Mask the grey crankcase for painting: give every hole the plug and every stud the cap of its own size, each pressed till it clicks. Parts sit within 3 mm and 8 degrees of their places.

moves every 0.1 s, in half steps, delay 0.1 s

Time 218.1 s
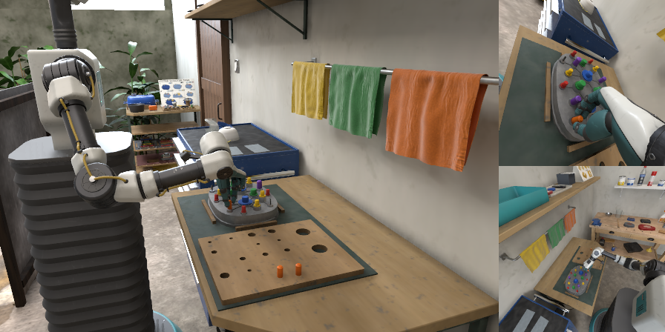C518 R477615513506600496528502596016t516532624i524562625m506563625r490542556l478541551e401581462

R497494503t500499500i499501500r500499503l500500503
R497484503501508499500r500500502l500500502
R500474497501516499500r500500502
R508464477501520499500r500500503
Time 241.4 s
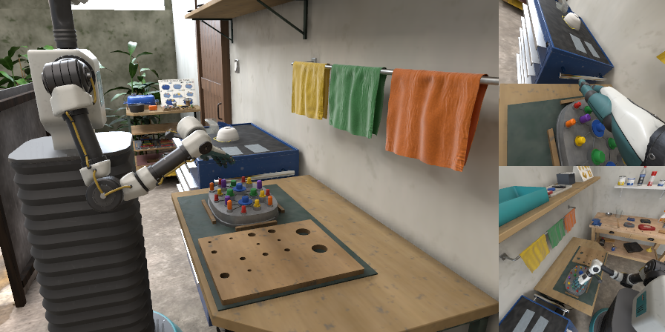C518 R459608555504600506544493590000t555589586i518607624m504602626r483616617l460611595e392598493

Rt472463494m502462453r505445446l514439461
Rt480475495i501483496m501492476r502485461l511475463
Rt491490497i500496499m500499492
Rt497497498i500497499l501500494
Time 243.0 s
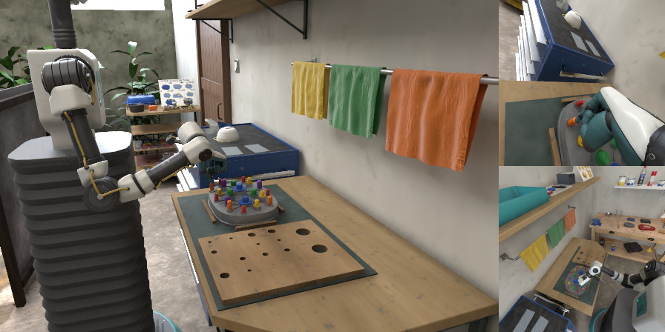C518 R460613556505600508544491590000t521544580i518545623m506544575r490540566l478539560e390599493

R497540497
R496540496t500501500i499503501
Ri499504501
Ri499505502
Ri499506502
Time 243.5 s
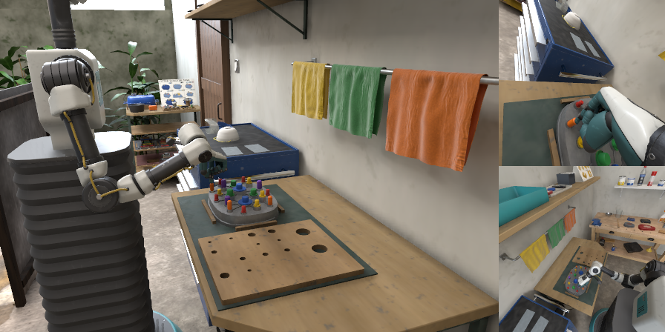C518 R461613556505599509543490590000t521543581i518543623m506544575r490540566l478539560e390599493

R496532496i499507502
R496520496
R497506497i499507503
R497492500
R499484501i499508502
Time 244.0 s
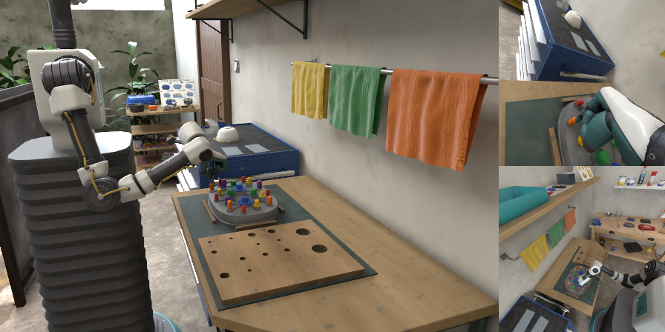C518 R460613555504600507544492590000t521544581i517547624m506544575r490540566l478539560e390599493

R504480504i499505501
R514478506i500499500
R528478508i500499500
R537482511i501496499
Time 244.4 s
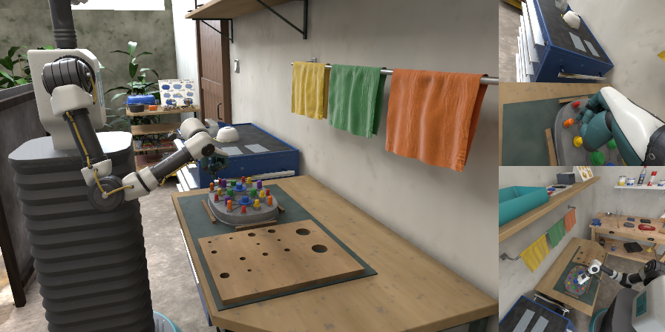C518 R462609556503600506544493590000t521544580i517552626m506544575r490540566l478539560e393598494

R538490513
R533498510
R521504507
R510508504
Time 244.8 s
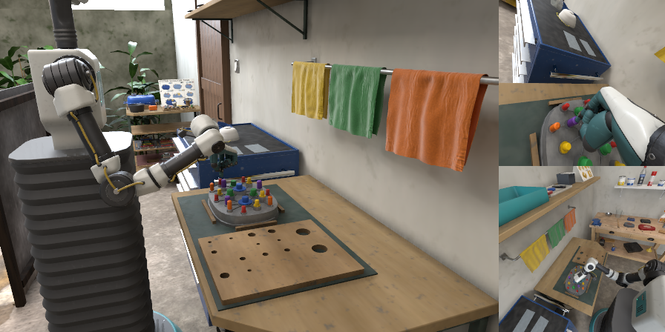C518 R470608557503600506544493590000t521544580i518546624m506544575r490540566l478539560e400596497

R501512501
R499514501
R496516501
R499516501
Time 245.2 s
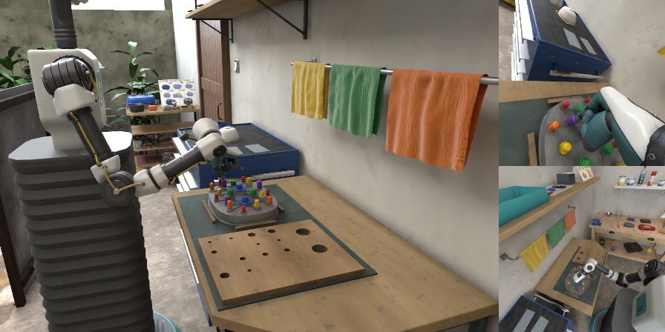C518 R471611558503600507544493590000t521544580i518546624m506544575r490540566l478539560e399597498

R497524500i499502501
R499532499i499502501
R497538497
R496540496i499505502
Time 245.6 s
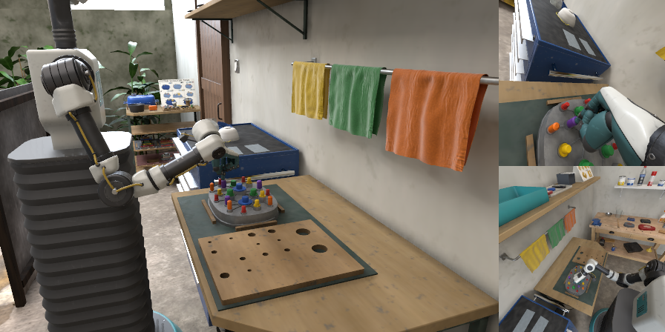C518 R471611558505600508543490590000t521544580i518543623m506544575r490540566l478539560e399597498

R496540496i499505502
hold
Ri498507503
Ri498508503
R494532494i498509503
R496520496i498512504
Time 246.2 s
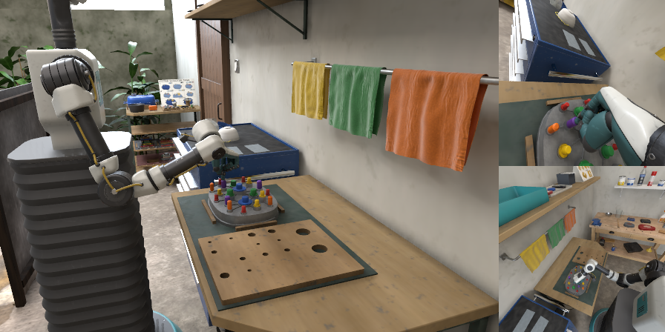C518 R471611558505600508543490590000t521544580i518543623m506544575r490540566l478539560e399597498

R497506497
R499492499i498510503
R501484501i498509503
R508480503
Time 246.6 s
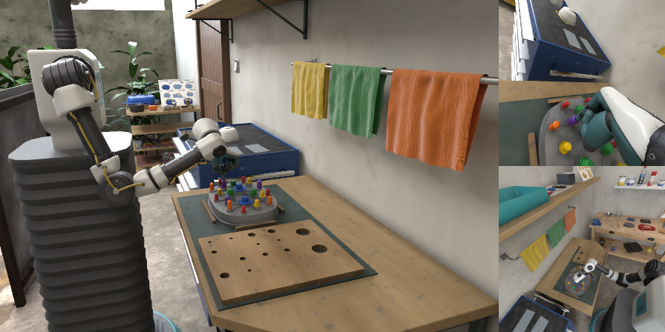C518 R471610557503600507544493590000t521544580i516552626m506544575r490540566l478539560e399597498

R518480501i500497499
R537482500i501494498
R559486497
R579492497
